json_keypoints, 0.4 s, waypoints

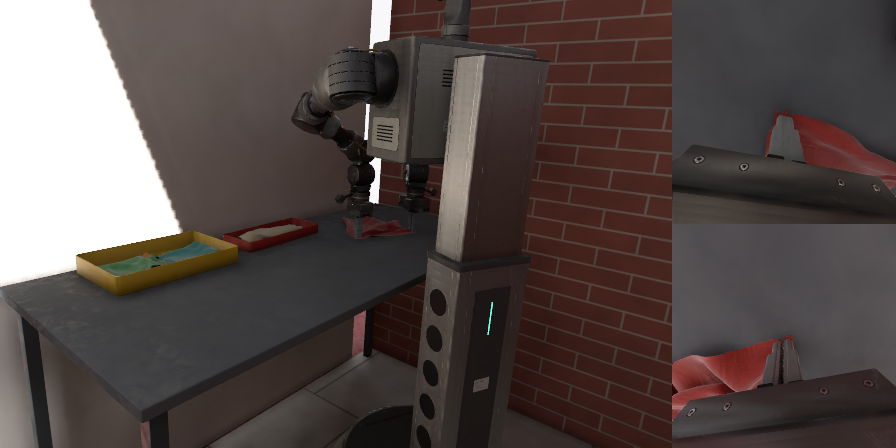R 482 -235 14, 0 0 -100, -95 -30 0, 2. L 466 1 14, 0 -1 -100, 100 -7 0, 0. Base. Camera -906 758 448, 87 -43 -25, -43 -90 4
{"right": {"points": [482.0, -235.1, 133.8, 493.1, -231.7, 13.8, 471.8, -238.4, 13.7]}, "left": {"points": [466.6, 2.0, 133.9, 476.4, 0.5, 13.9, 456.5, 1.9, 13.9]}, "base": [0.0, 0.0, 0.000]}

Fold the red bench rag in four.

{"right": {"points": [482.4, -234.8, 129.8, 492.0, -232.1, 9.8, 472.9, -238.0, 9.8]}, "left": {"points": [466.2, 0.8, 131.6, 487.2, 0.1, 11.6, 444.7, 2.6, 11.7]}, "base": [0.0, 0.0, -0.001]}
